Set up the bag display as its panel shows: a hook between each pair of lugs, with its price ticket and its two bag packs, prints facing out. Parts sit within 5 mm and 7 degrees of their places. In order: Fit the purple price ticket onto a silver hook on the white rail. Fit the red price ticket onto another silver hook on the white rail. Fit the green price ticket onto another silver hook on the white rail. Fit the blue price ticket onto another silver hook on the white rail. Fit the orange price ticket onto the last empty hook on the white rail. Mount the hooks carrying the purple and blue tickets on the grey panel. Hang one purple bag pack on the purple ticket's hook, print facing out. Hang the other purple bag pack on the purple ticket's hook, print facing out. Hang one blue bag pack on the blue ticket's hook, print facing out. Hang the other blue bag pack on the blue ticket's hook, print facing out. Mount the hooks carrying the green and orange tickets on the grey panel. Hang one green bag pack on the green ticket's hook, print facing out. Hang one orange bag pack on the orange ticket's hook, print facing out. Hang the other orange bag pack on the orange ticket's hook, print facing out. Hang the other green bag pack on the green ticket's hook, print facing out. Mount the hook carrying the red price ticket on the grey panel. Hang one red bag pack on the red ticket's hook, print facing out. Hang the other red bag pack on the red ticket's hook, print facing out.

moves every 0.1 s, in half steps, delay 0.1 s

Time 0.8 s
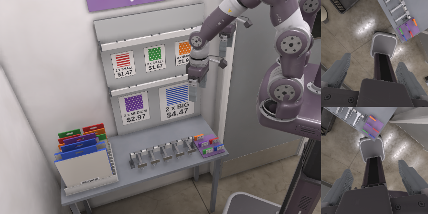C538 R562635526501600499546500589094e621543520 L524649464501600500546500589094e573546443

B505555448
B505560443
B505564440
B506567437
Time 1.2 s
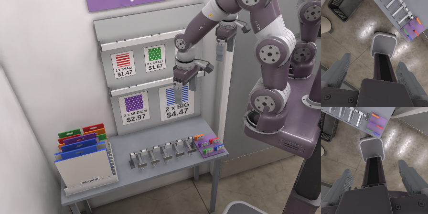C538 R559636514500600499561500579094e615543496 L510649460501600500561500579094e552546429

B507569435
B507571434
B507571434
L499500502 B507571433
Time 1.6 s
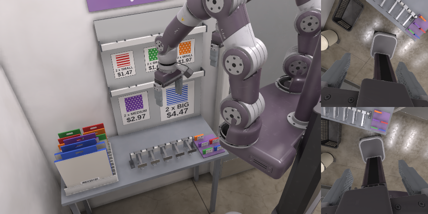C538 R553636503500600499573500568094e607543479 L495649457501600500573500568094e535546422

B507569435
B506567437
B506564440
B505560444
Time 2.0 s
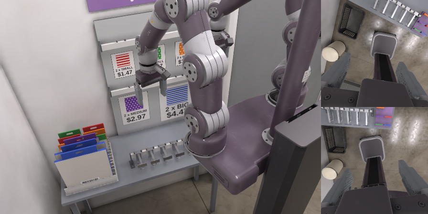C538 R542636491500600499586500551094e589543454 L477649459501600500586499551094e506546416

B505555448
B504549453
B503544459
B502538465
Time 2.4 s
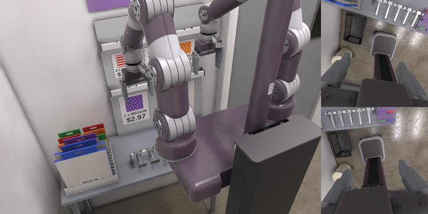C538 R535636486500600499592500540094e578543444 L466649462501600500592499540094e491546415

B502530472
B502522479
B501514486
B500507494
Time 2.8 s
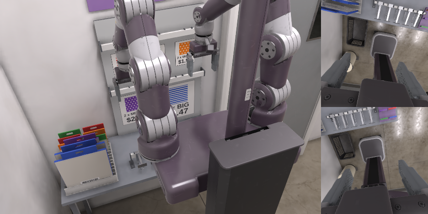C538 R530636483500600499595500532094e568543436 L459649464501600500595499532094e479545416

hold
hold
hold
hold
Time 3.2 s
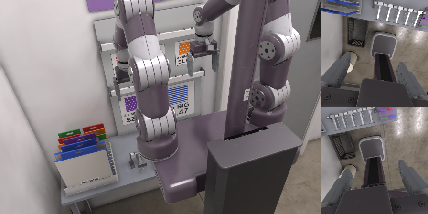C538 R531636483500600499595500532094e568543436 L460649464501600500595500532094e479546416

hold
R499502502500496500500 L488502492
R504508509500490500500 L475504486500500500460
R509518519500482500500 L451510475500500500460
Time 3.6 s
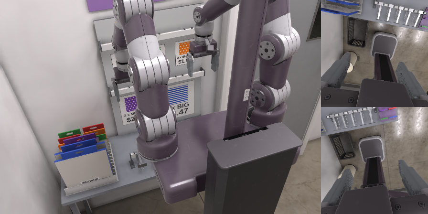C538 R531636483500600499594500534094e568543436 L458649464501600500595499532094e478546416

R511524526500474500460 L429514465499500502460
R511530532500466500460 L413520456499500502476
R510532536502462501460 L404522451
R512534539502462501474 L405520453
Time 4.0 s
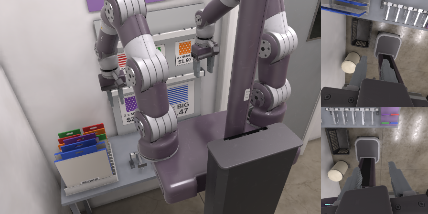C538 R533643490500600499583501556054e564545444 L440653455501600500595499532030e470547416

R513534539502462499500 L417516457
R515534540502462499500 L441512468
R516534538502462501500 L465506477
R516534538502462501500 L484502489
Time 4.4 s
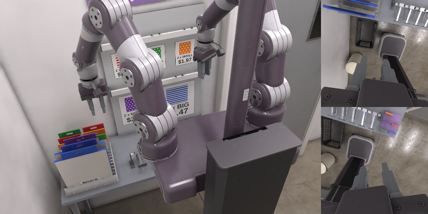C538 R536650499500600499565501576030e562549452 L426656449501600500595499532030e463549416

R516534538502462501500 L497500495
R516534538502462501500
R514534537501462498500
R514534537502462499500
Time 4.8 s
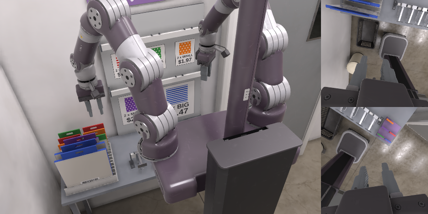C538 R538657506500600499544501590030e560552459 L426657449500600500595500532030e462550416

R514534537502462501500
R514534537502462501500
R514534537502462501500
R514534537502462501500
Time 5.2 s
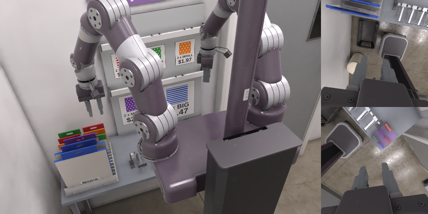C538 R541666515500600499514501599030e559559470 L426657449500600500595500532030e462550416

R513534539502462501500
R513534539501462498500
R514532537501464498500
R513530535502466501500
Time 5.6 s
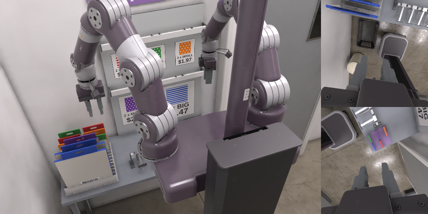C538 R544673524501600499486501599030e559566478 L426656449500600500595500532030e462550416

R510526530502468501500
R508520521502478501500
R507512512502486501500
hold
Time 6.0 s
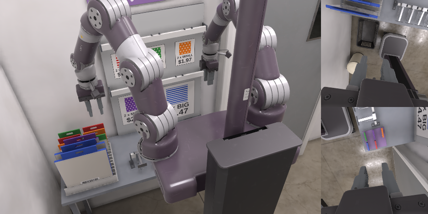C538 R545678529500600500469500595030e559571483 L426656449500600500595500532030e462550416

hold
hold
hold
hold
R503496497 L503496497
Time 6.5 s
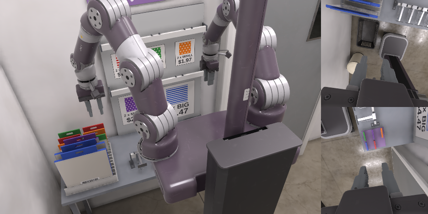C538 R545678529500600500468500595030e559571483 L426656449500600500595500532030e462550416

hold
hold
hold
hold
hold
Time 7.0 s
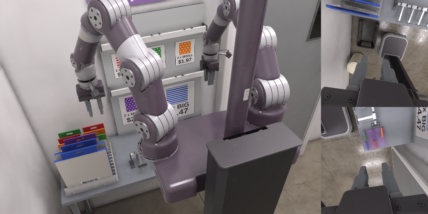C538 R546678529500600500468500595030e560570482 L426656449500600500595500532030e463549416

R502504499 L502502499
R502510499e499512502 L502510499e500512500
R501518498e499522502 L502520499e500522500
R501528498e500532500 L501526498e501530498
R501534498e500538500 L501534498e500536500
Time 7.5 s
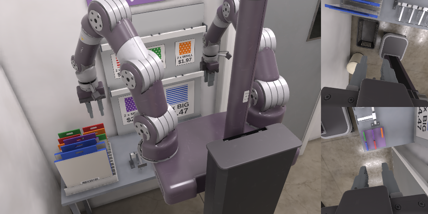C538 R546680529500600500468500595030e560573483 L426659449500600500595500532030e463552416

R502542499e499544502 L501542496e499542502
R502548499e499548504 L503550497e497544503
R502550499e498548506 L502550499e494544505
R501544498e499544504 L502542499e497542503
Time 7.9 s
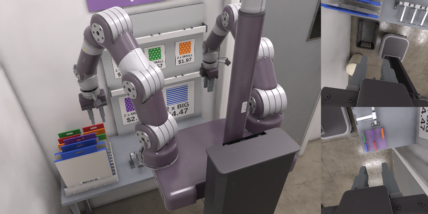C538 R546689529500600500468500595030e559581483 L426668448500600500595500532030e462560416

R501536498e500540500 L501534498e501538498
R501536496e500540500 L501536498e502540499
R503538497e500542500 L502540499e500542500
R502542499e499544502 L502542499e499542502
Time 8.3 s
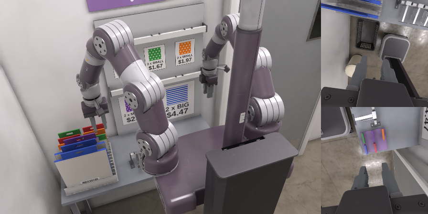C538 R546698529500600500468500595030e559590483 L426677449500600500595500532030e462569417

R502540501e499542502 L501538498e500540500
R501538498e499542502 L501536498e500540500
R501538496e500540500 L502536499e500540500
R501536498e500540500 L503538497e500540500
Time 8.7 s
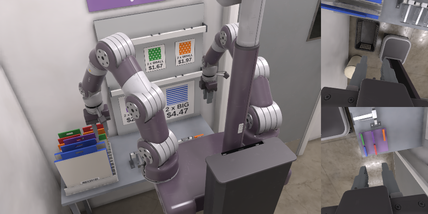C538 R546708529500600500468500595030e559601483 L426687449500600500595500532030e462580417

R502536499e500542500 L501538496e500540500
R502542499e499544502 L501542498e498542501
R501542498e499542502 L502540499e499542502
R501538498e499542502 L502538499e500540500
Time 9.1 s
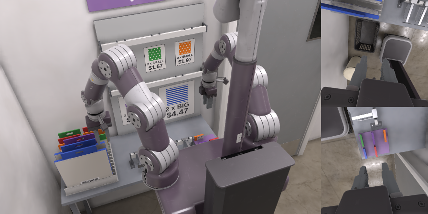C538 R546716529500600500468500595030e559608483 L426694448500600500595500532030e462586417

R501536498e500540500 L501536498e500538500
R502536499e500540500 L501536498e500538500
R502536499e500540500 L501536498e500540500
R502540499e499542502 L502540499e500540500
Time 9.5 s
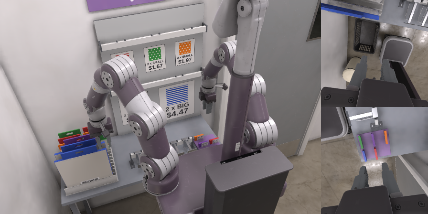C538 R546724529500600500468500595030e559616483 L426703448500600500595500532030e462595417

R501538498e499540502 L502538499e500540500
R501538498e499540502 L502538499e500540500
R501538498e500542500 L501538498e500540500
R501542498e499544502 L501540498e498542501
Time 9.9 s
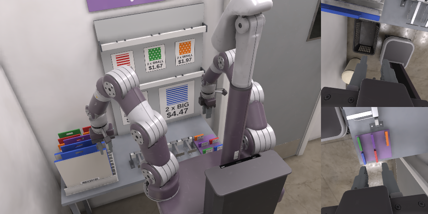C538 R546734529500600500468500595030e559627483 L426712449500600500595500532030e462605417

R501538498e500542500 L501538498e500540500
R502536499e500540500 L502536499e500538500
R502536499e500538500 L502536499e500538500
R502538499e499540502 L502538499e500540500
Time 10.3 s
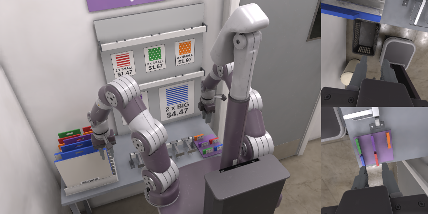C538 R546742529500600500468500595030e559635483 L426721449500600500595500532030e462614417

R501538498e500540500 L501538498e500540500
R501534498e501540498 L501534498e502538499
R501526498e501534496 L501526498e506536495
R502516499e501524498 L502518499e506526495
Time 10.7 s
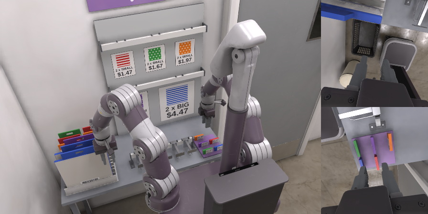C538 R546750529500600500468500595030e559643483 L426728449500600500595500532030e463622416

R502508499e500514500 L502508499
L501502498
hold
hold
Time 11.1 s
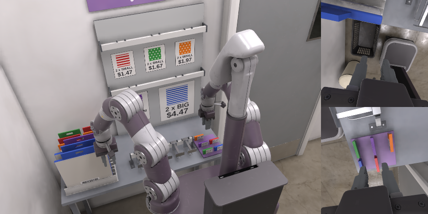C538 R546752529500600500468500595030e560644482 L426730449500600500595500532030e463624416

hold
R499510498
R497524497
R495546496
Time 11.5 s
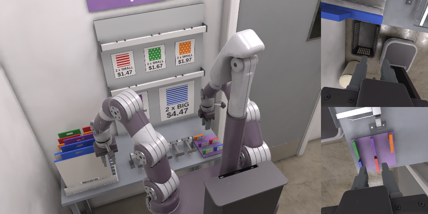C538 R545754529500600500468500595030e559646483 L426730448500600500595500532030e463624416

R493564496
R491574495500498500500
R491572495
R493554494
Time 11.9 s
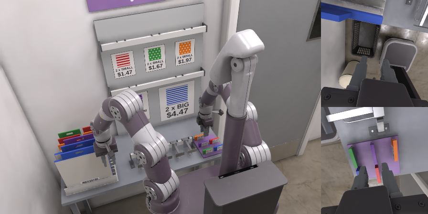C538 R543769528501600499467501595030e556655489 L426730449500600500595500532030e463624416

R497532497
R499514498
hold
hold
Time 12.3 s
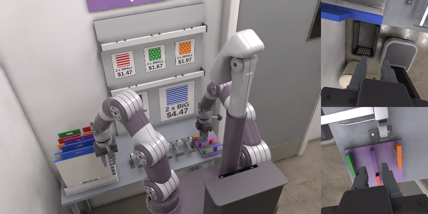C538 R543774528500600500467500595030e555658490 L426730448500600500595500532030e463624416

hold
R500510500
R500522500
R502536499499502502500
R502544499
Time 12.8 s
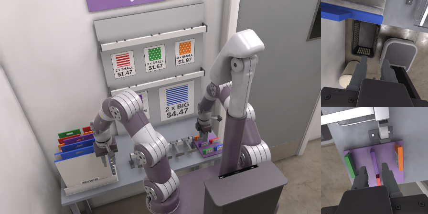C538 R543777528500600500468500595030e555662492 L426730448500600500595500532030e463624416

R500538500
R500528500
R501514498
hold
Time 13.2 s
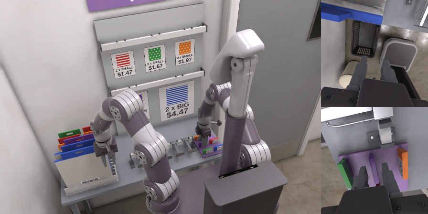C538 R543784528500600499468501595030e554667494 L426730449500600500595500532030e463624416

hold
R502498499500500500477
hold
hold
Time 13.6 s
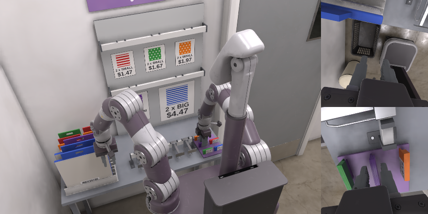C538 R543784528500600499468500595009e554667494 L426730448500600500595500532030e463624416

hold
R500496500
R500486500
R501470498
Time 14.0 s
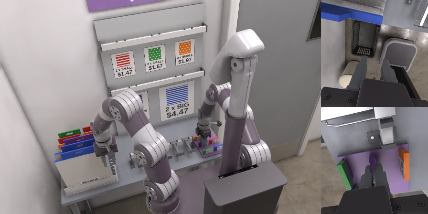C538 R543784528500600499468501595009e554666494 L426730449500600500595500532030e463624416

R501444498
R499422498
R490412491
R478414483
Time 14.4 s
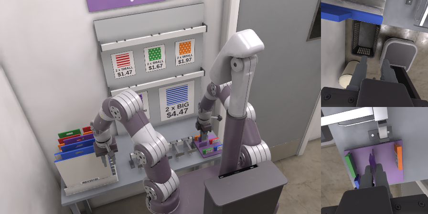C538 R542772528500600500468500595009e555659490 L426730448500600500595500532030e463624416

R455434470499500502500
R435458460499500504500
R419480449499500504500
R408494444499500504500
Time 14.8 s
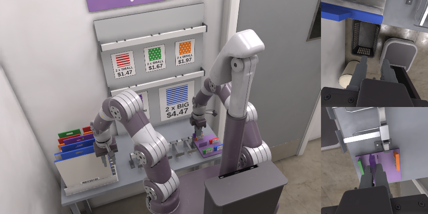C538 R529759520498600500468499595009e550648481 L426730448500600500595500532030e463624416

R403500438498500506500
R402502438498500506500
R402502438498500506500
R402502438498500506500
